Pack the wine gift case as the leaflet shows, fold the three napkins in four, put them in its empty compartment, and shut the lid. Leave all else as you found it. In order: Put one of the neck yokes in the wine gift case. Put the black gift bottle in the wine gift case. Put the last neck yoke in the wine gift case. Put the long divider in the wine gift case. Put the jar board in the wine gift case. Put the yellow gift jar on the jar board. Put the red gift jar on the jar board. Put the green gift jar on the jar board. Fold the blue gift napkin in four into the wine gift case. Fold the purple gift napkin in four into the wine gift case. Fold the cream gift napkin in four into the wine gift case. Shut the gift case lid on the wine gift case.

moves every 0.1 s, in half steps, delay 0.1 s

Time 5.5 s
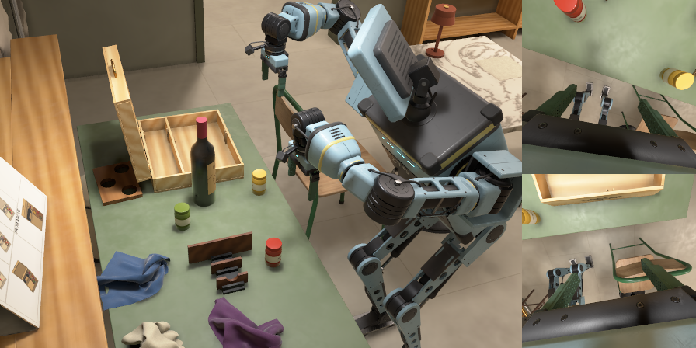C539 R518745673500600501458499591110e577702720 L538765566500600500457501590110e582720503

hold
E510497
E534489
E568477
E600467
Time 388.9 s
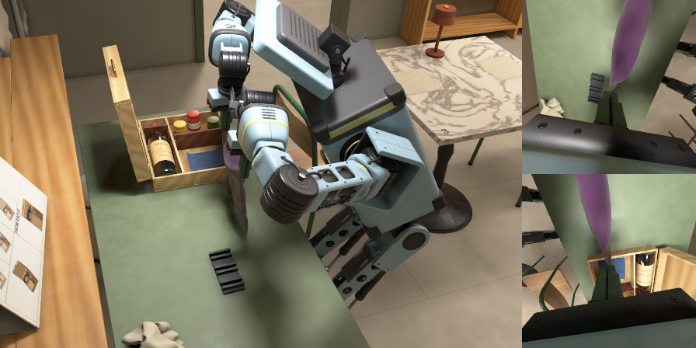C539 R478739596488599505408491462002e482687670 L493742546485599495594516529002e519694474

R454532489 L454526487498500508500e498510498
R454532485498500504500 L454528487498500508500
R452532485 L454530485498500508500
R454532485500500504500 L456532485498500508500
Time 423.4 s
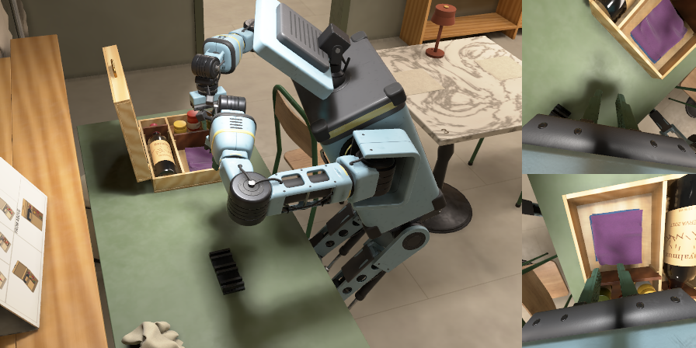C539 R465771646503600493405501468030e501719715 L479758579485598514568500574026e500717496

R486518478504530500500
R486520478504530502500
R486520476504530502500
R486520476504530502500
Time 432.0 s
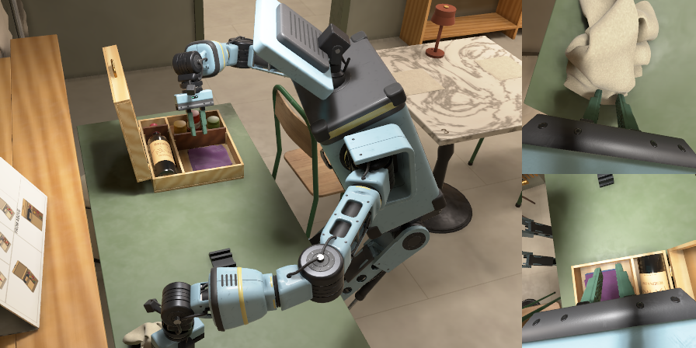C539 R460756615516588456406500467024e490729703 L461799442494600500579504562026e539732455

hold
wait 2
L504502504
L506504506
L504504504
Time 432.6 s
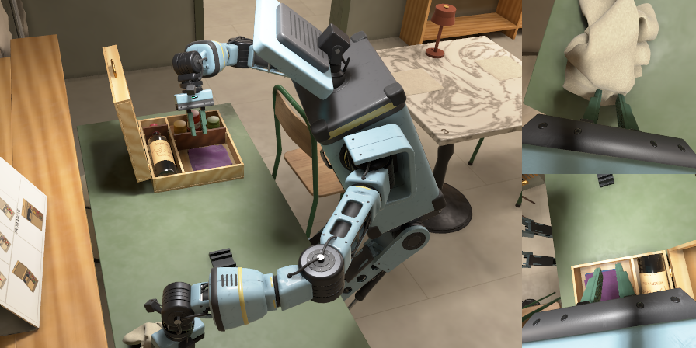C539 R460756615516588456406500467024e490729703 L462799443494600500578504562026e540732454

L500504502
L500504502
hold
hold
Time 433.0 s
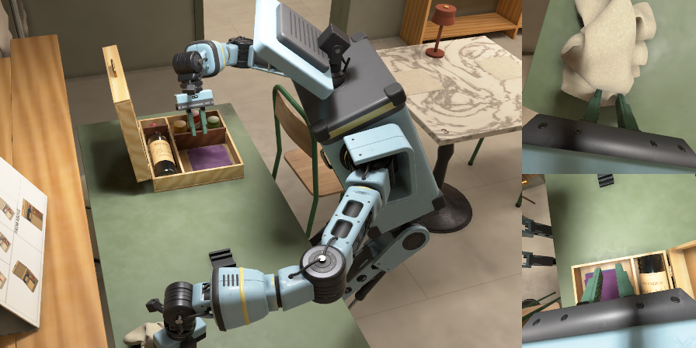C539 R460756615516588456406500467024e490729703 L462800443494600500578504562026e540732454

L500504500
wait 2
L498504498500500500495
L496504498500500500490
L496504498
L496504496500500500495
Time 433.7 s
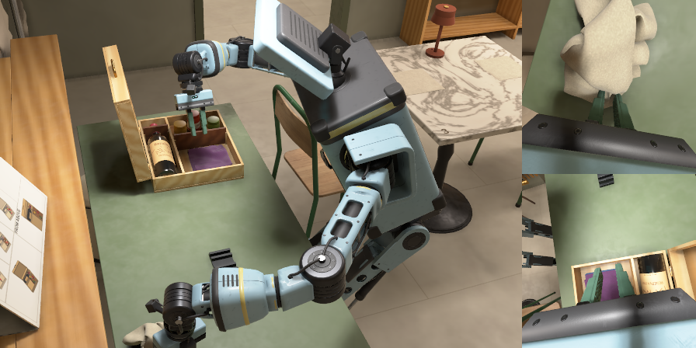C539 R460756615516588456406500467024e490729703 L462800443494600500578504562016e540732455

L496504496
L496504496500500500497
L496504496
L496504496500500500495
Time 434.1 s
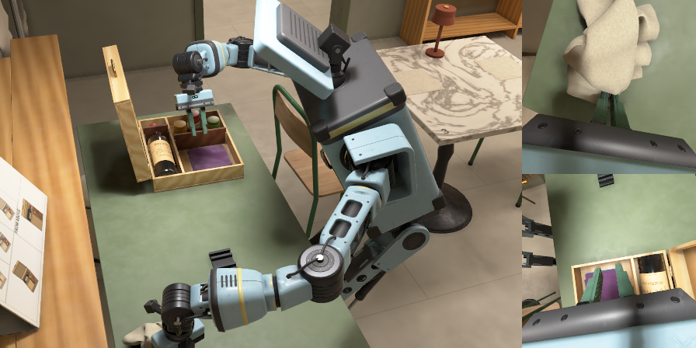C539 R460756616516588456406500467024e490729703 L461800443494600500579504562007e539732455

hold
L498504498
L496504496
hold
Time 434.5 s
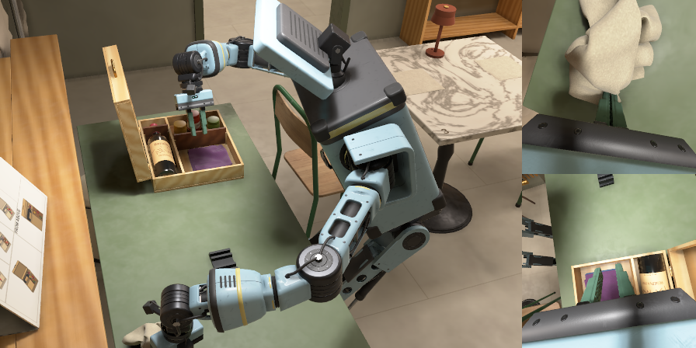C539 R460756616516588456406500467024e490729703 L460800442494600501578504562002e538732456

hold
hold
R500498496498502498500 L500484502
R500496492494502498500 L500464504502502500500
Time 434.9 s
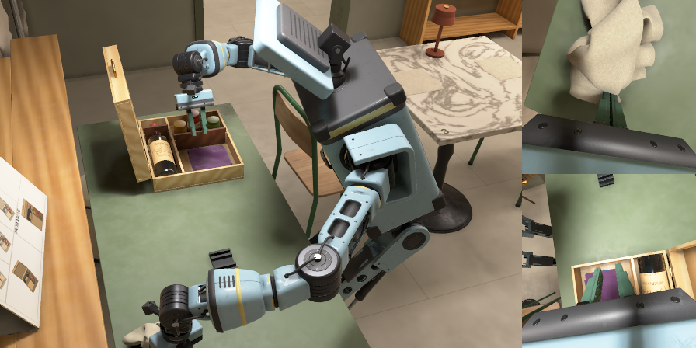C539 R460756615516588455406500467024e491729703 L460799442494600500579504562002e538732456

R502496488490502498500 L500440506504502498500
R504496486488502496500 L500424508506502498500
R502494484488504496500 L502412510506502498500e502466496
R500492484488504496500 L502410512506502500500e502464496
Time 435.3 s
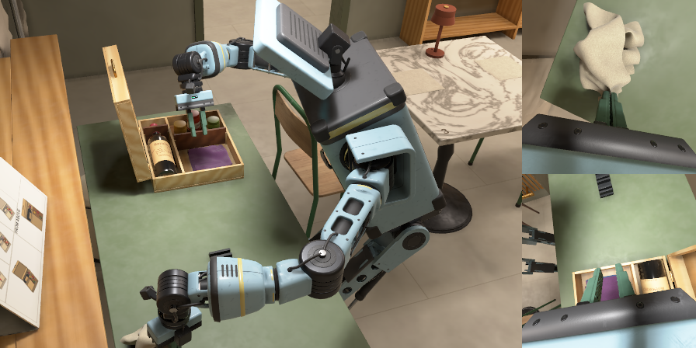C539 R460755612517584448405500469024e491731703 L460783444495600504580501561002e539726455

R502492484486504496500 L502412516506502502500e504468496
R502494484486504496500 L502414518506504502500e502468496
R502494484486502494500e502506504 L502416520504504502500
R502492482486502494500 L502412522504504502500
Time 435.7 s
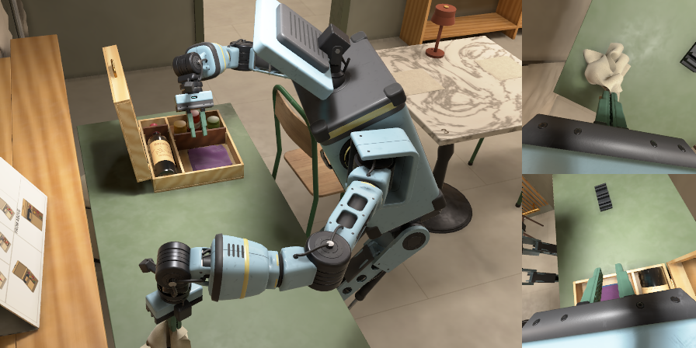C539 R461753608518577439404500471024e492733704 L461764447494600508581500559002e540719454

R500490484486504496500 L502412522506504502500
R502496484486504496500 L502416522506504502500
R502492484486504496500 L500414522504504502500
R502494484488504496500 L502414524504504502500
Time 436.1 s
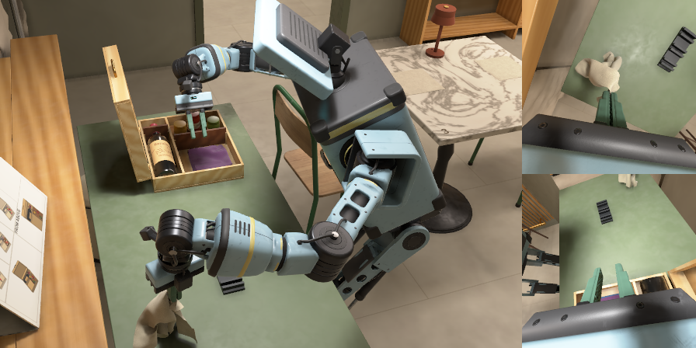C539 R461751605518570431403500474024e493734704 L461744452492599512583500556002e539713455

R500494484488502496500 L504418528504502504500
R502494484486502496500 L506424534504504504500
R502494484486504496500 L509430544504506502500
R502494486486504496500 L513436554502508500500e496466508
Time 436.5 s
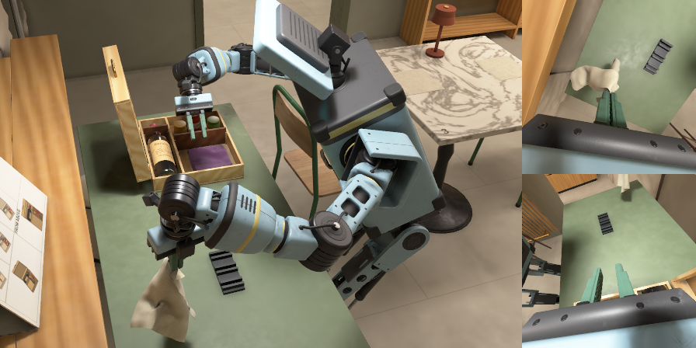C539 R461750601519562424403500476024e493737704 L463727460490598515584500554002e537707456

R500494486486504496500 L515442562502510500500e506454506
R500496486486504498500 L519446568502510500500e508454506
R500494484486504498500 L519446572502510502500e510460506
R502500484488504496500 L519452574504510500500e504470508
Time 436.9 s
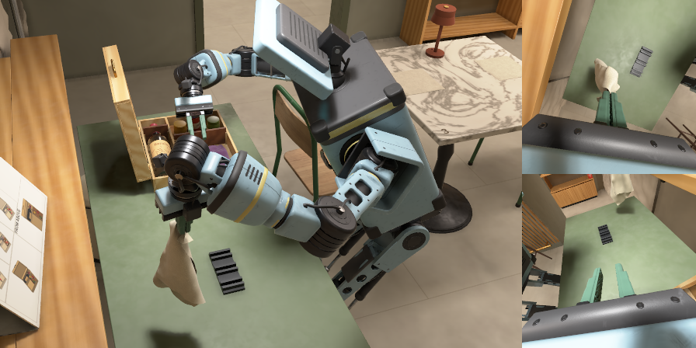C539 R461749598518553417402500479024e494740705 L467715474491598516588500548002e539698458

R502494484486506498500 L517450574504510500500e494472512
R502496484486506498500 L517454574502510500500e490476514
R500496486486504498500 L513460576502510500500e488480516
R500498486486504498500 L511468578502508500500
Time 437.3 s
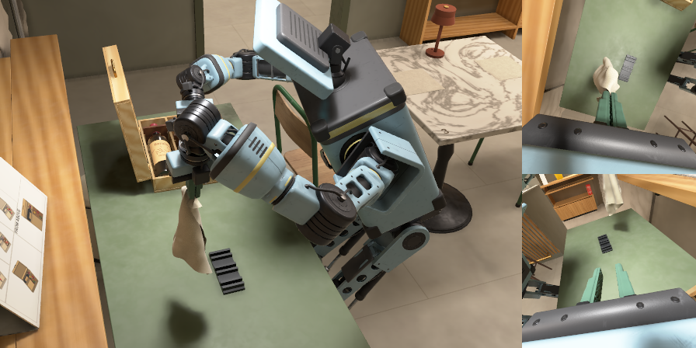C539 R461748595515544412402499483024e496743705 L470705491492598518591500541002e537692461

R500498486486504496500 L507478582500508500500
R502496486488504496500 L503486584498508500500
R502498486488506498500 L499492586498506498500
R500498486486506498500 L497496588500506498500e472480530
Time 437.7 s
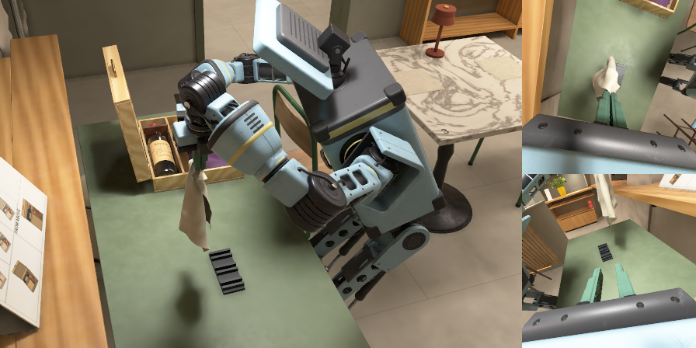C539 R462747591513535407401500486024e497746705 L471701510493598517593500536002e531689466

R500496486486504498500 L497498590500506500500e472478532
R500496486486504498500 L499496588498506500500e471480536
R500498488488504498500 L499498578498506500500e471484536
R500500490490504498500 L499498564500506500500e476488530
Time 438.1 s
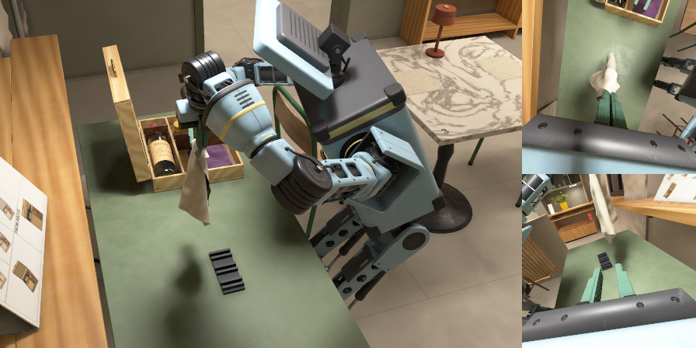C539 R462747588510525404401500489024e498750704 L471701528494598516595500532002e525684474

R502498492492502498500 L499498548
R502498494494502498500 L500500534500502500500
L500500518
hold
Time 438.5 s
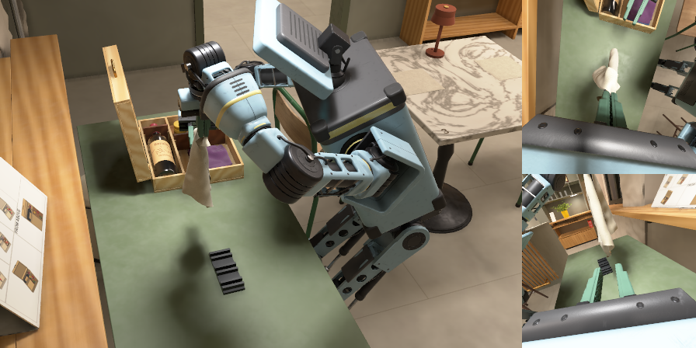C539 R462747587509521403400500491024e499752703 L471700536495599516595500530002e522683478

hold
hold
hold
hold
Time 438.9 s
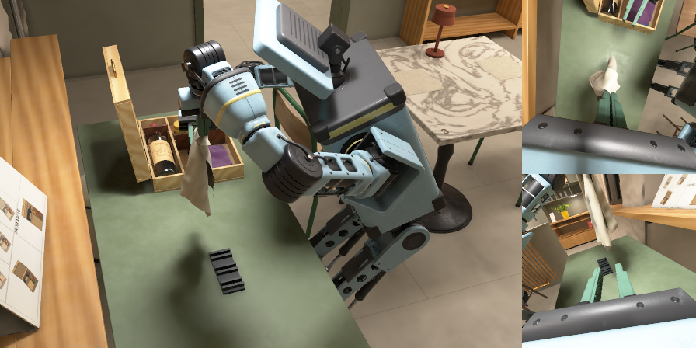C539 R462746587509521403400500491024e499752703 L471700536494598517595500530002e522683478

hold
hold
hold
hold
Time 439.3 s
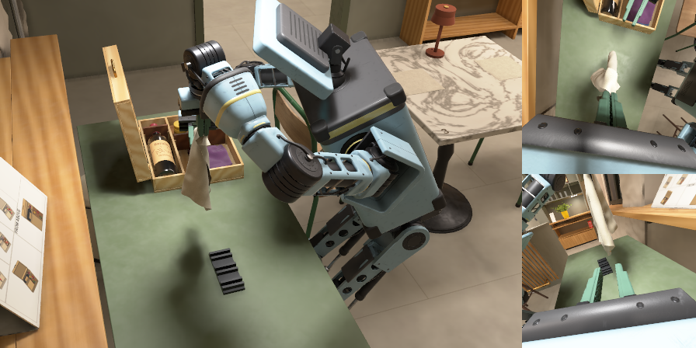C539 R462747587509521403400500491024e499752703 L471700536495598517595500530002e522683478

hold
hold
hold
hold
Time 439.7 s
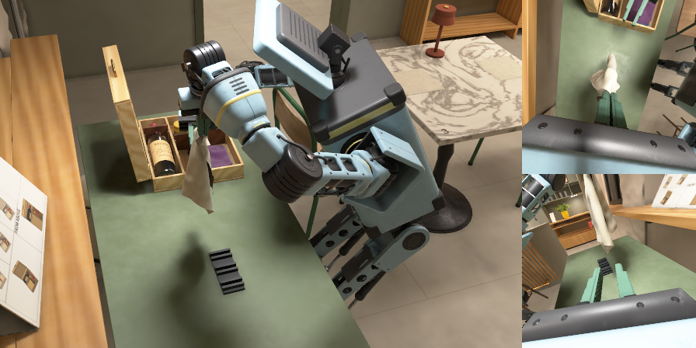C539 R462747587509521403400500491024e499752703 L471700536495598517595500530002e522683478

hold
hold
hold
hold
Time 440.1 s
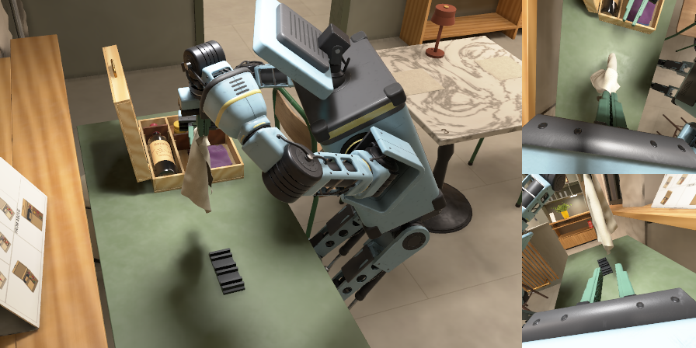C539 R462747587509521403400500491024e499752703 L471700536494598517595500530002e522683478

hold
hold
hold
hold
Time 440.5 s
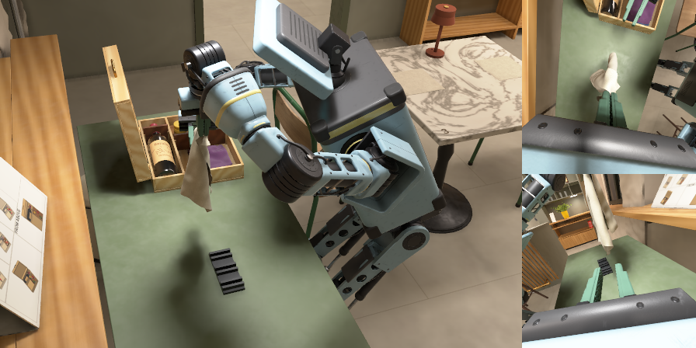C539 R462747587509521403400500491024e499752703 L471700536494598517595500530002e522683478

hold
hold
hold
hold
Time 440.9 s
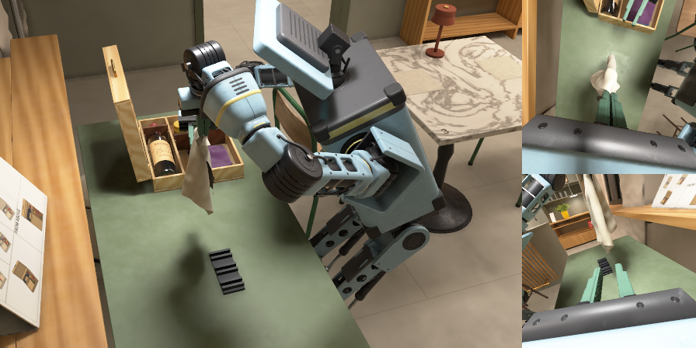C539 R462747587509521403400500491024e499752703 L471700536495598517595500530002e522683478

hold
hold
hold
hold
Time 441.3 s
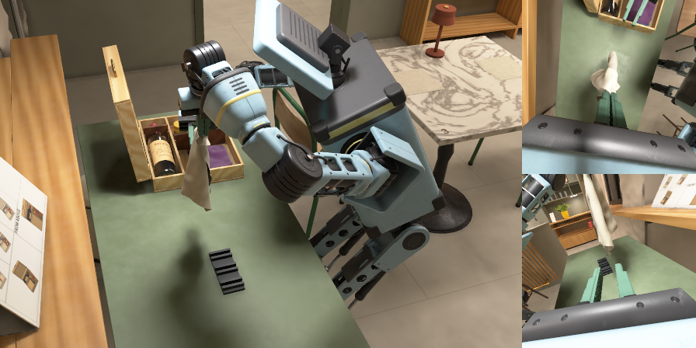C539 R462747587509521403400500491024e499752703 L471700536494598517595500530002e522683478

hold
hold
hold
hold
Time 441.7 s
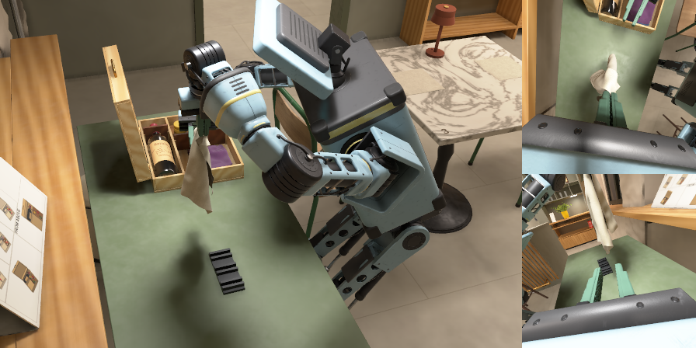C539 R462747587509521403400500491024e499752703 L471700536495598517595500530002e522683478

hold
hold
hold
hold
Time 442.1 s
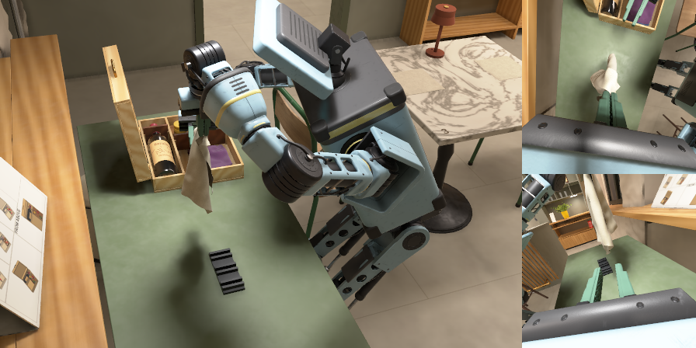C539 R462747587509521403400500491024e499752703 L471700536495598517595500530002e522683478

hold
hold
hold
hold
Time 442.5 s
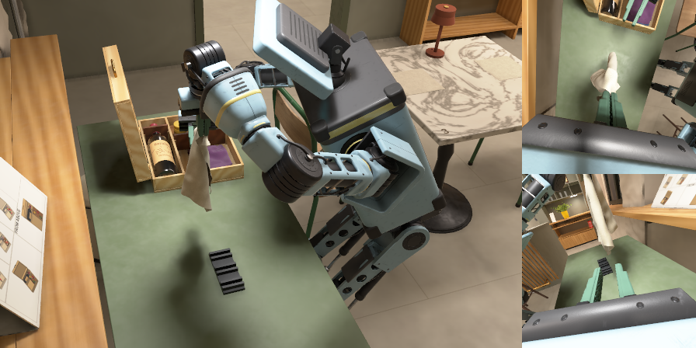C539 R462747587509521403400500491024e499752703 L471700536495598517595500530002e522683478

hold
hold
hold
hold
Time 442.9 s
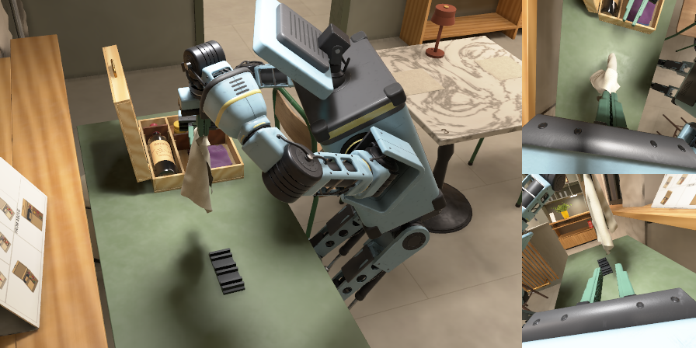C539 R462747587509521403400500491024e499752703 L471700536495598517595500530002e522683478

hold
hold
hold
hold
R500500498500502496500 L500500500500492498500
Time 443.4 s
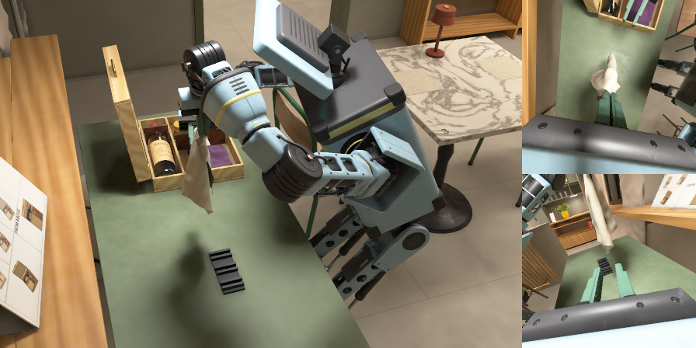C539 R462747587509521403400500491024e499752703 L471700536495598517595500530002e522683478

R502500494500502490500 L500500500502484496500
R502500492500504484500 L500500500502476496500
R502498490500506480500 L500500500502470496500
R502498490500506478500 L500500500502466494500
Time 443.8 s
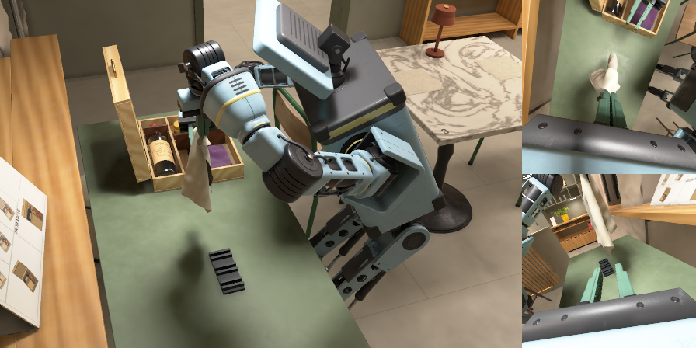C539 R462746586508520402401509493024e498752703 L471700536495598517590498543002e522682478

R502500490500506478500 L500500500502464494500
R502500488500506478500 L500500500502464494500e508488500
R502498488502506476500 L500500500502464494500
R502498490502506476500 L500498500502464494500
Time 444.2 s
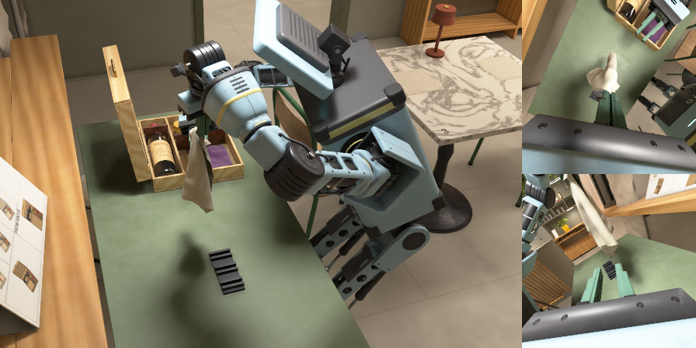C539 R462746583507518402404526498024e497751702 L471700536495598516575493566002e523680478

R502500490500506476500 L500500500502464494500
R502500490500506476500 L500500500502464494500
R502500488500506478500 L500500500502464494500
R502498488500506478500 L500500500504464494500e508490500
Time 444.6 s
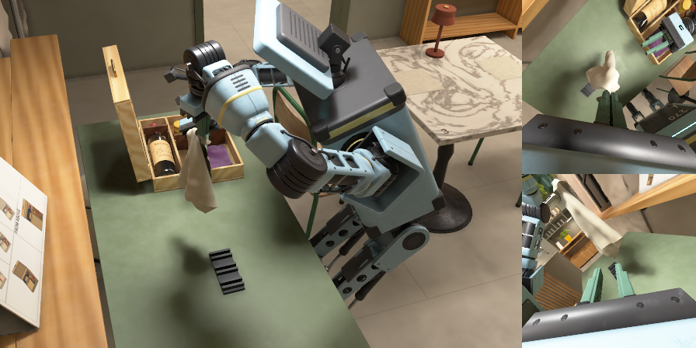C539 R463746581506517402410544502024e496750702 L471700536494599516553489584002e524679478

R502500490500506478500 L500500500504464492500
R502500490500506476500 L500498500502464494500
R502498488500506476500e490476502 L500500500502464494500
R502498488500506476500e488466502 L500500500502464494500
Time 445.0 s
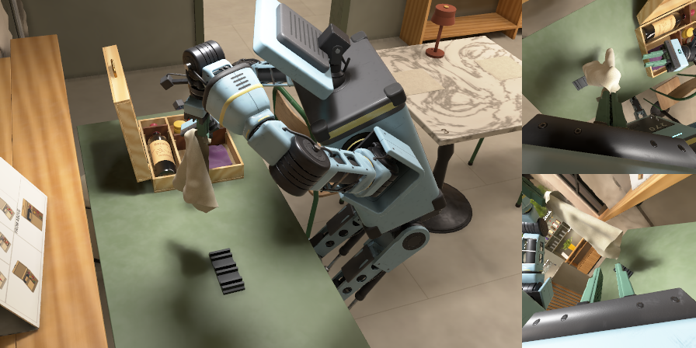C539 R463746578504515401420559506024e495747701 L471700536495598517528485595002e525677478

R502498490502506478500e488468502 L500500498502464494500
R502500490502506478500e488470498 L500500500502464494500
R502502490500506476500e490470500 L500500500502464494500
R502498490500506476500e490470498 L500498500502464494500
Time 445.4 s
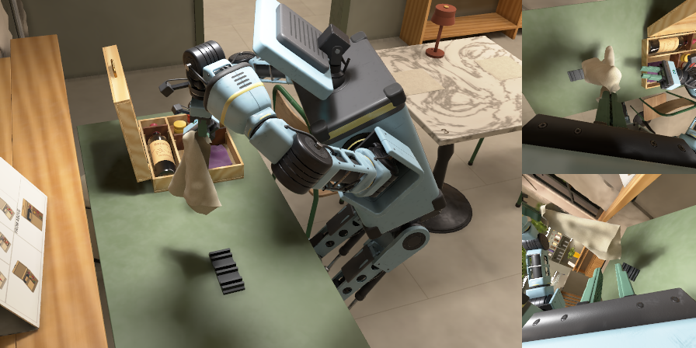C539 R464746576502515401431572509024e492740702 L471700536495598517500483599002e526676479

R502500488500508476500e490472496 L500502500502464494500
R502500488500508476500e490472494 L500500500502464494500
R502500490500506478500e490472494 L500500500502464494500
R502500490500506478500e490474492 L500500500504464494500
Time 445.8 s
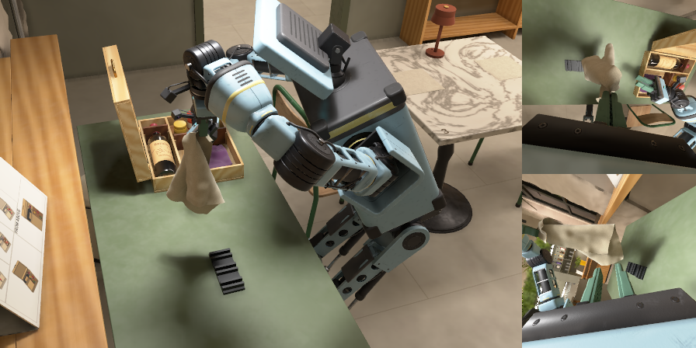C539 R464746574499514401447584512024e490734701 L471700536495599516472483594002e528674479

R502498488500506476500e490476492 L500500500502464494500
R502498488500506476500e490478490 L500498500502464494500
R502500490502506478500 L500500500502464494500e494506500
R502500490502506478500 L500500500502464494500
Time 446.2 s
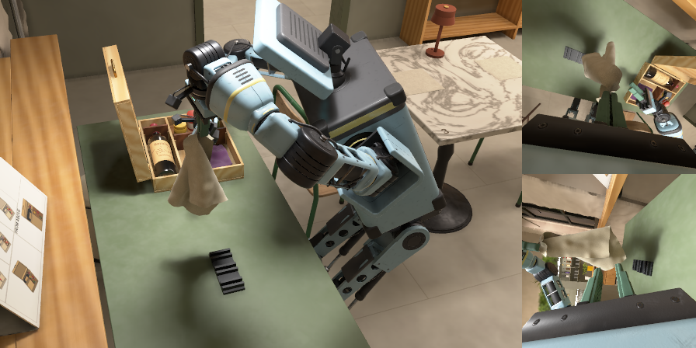C539 R464746571497514401463592514024e488729699 L471700536494598517446483582002e528674479

R502500488500506476500 L500502500502464494500
R502498488500506476500 L500500500502464494500
R502500490500506476500 L500498500502464494500
R502500490500506478500 L500498500504464494500
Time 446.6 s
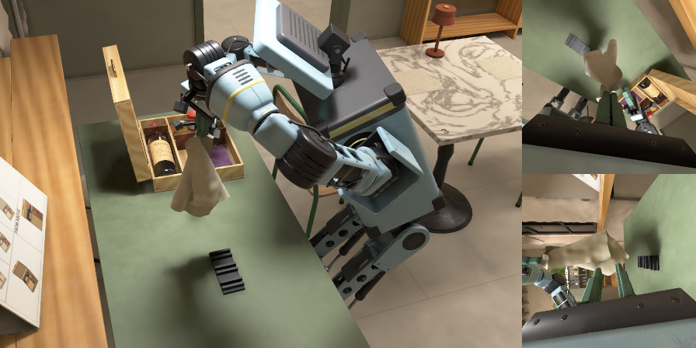C539 R465745569495515401481597516024e486726697 L471700536495599516425485564002e528673479

R502500488500506478500 L500500500504464494500e494508498
R504498488500506476500 L500502500502464492500
R502500490500506476500 L500502500502466492500
R502500492500506480500 L500498500502470496500
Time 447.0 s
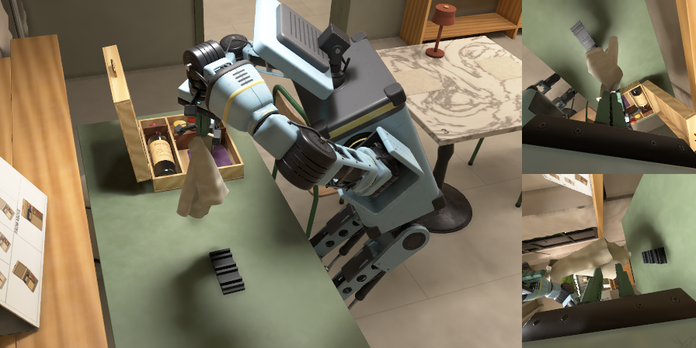C539 R465745566493515401499599516024e485724695 L471701536495598517409489541002e528674479

R502500492500504484500 L500498500502474496500
R502500494500502488500 L500500500500480496500
R500500496500502490500 L500502500500486498500
L500500500500492500500
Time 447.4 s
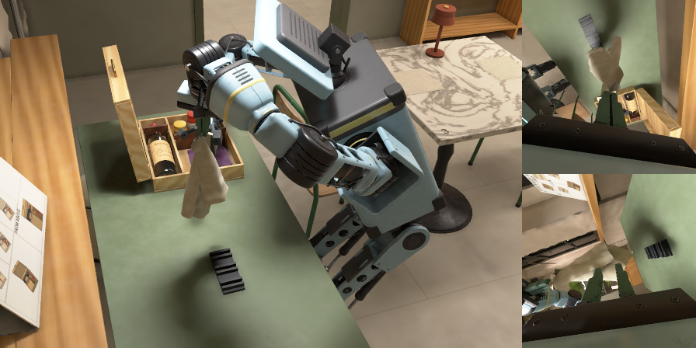C539 R465746565492516402511598515024e484724694 L471700536495598517403491524002e528673479

hold
hold
hold
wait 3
R500500498500498508500 L500500500498498498500
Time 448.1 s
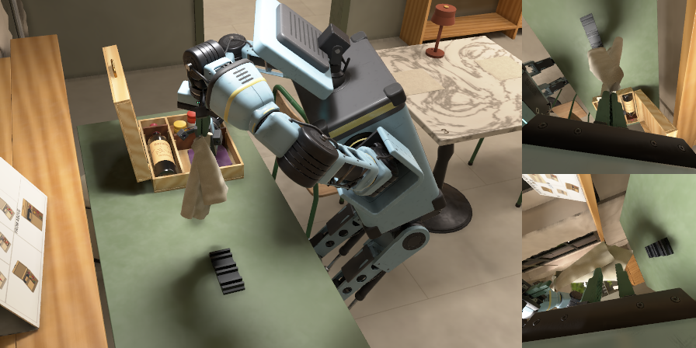C539 R465746565492516402512598515024e484724693 L471700536494598517403491521002e529673479

R500500498500498516500 L500500500496498498500
R500500498498496524500 L500500502494498498500
R500500500498494528500 L500500502494498498500
R498500500498492532500 L500500500492498498500
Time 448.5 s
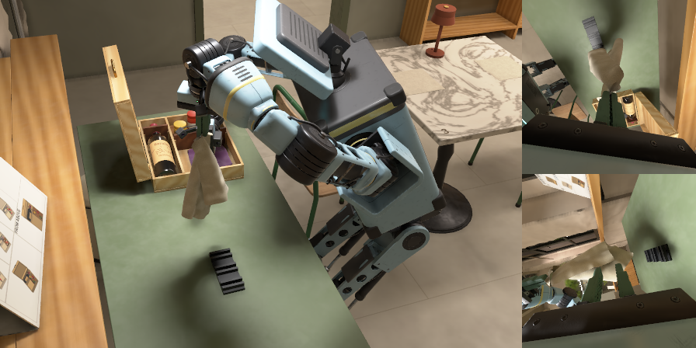C539 R465746564493514401495599515024e484726693 L471700536496599513402493520002e528672481

R500498498498492534500 L500500498490498498500
R500500498500492534500e498498496 L500500500490498498500
R500500498501492536500 L500500502492498498500
R500500498499492536500 L500502500492498498500
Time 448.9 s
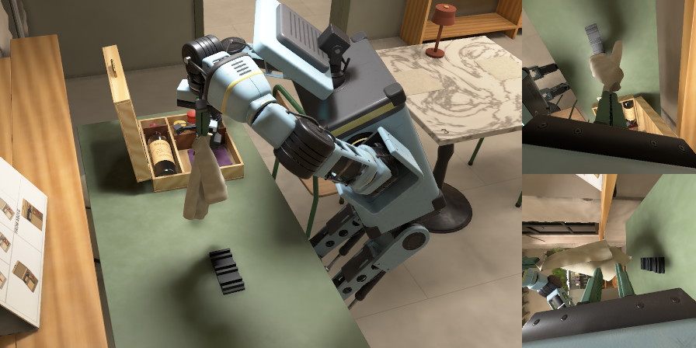C539 R465745564496513401468594514024e484726693 L471700536497600506402496519002e527670484

R500502500498492534500 L500502500492498498500
R500500500498492534500 L500500500492496498500
R500500498498492534500 L500500500490496498500
R500500498498492534500 L500500500490498498500
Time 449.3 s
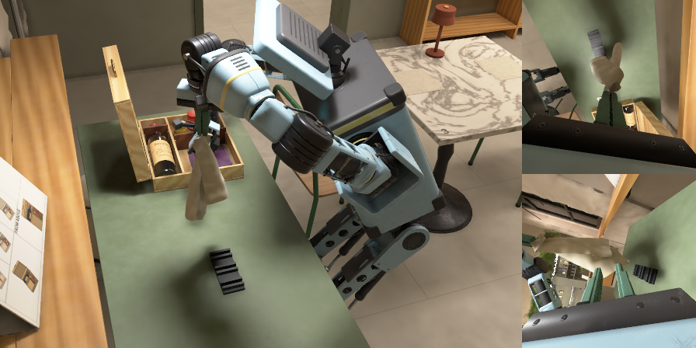C539 R465745564499511401444582510024e484729693 L471701536498600499401499517002e526669486

R500500498498492534500 L500500500492498498500
R500500498498492534500 L500500500492498498500
R500500498499492536500 L500500500492498498500
R500502500501492536500 L500500500492498498500
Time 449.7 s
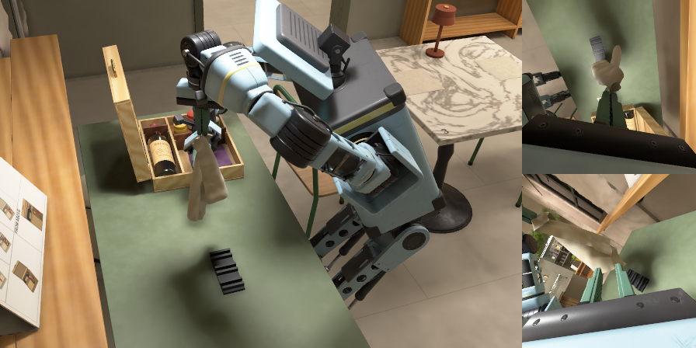C539 R465745563502511401424564505024e484730692 L471701536500600493401501516002e525668489

R502502500500494534500 L500500500490498498500
R502500498498494534500 L500498500490496498500
R500500498498492534500 L500498500492496498500
R500500498498492534500 L500500500492498498500
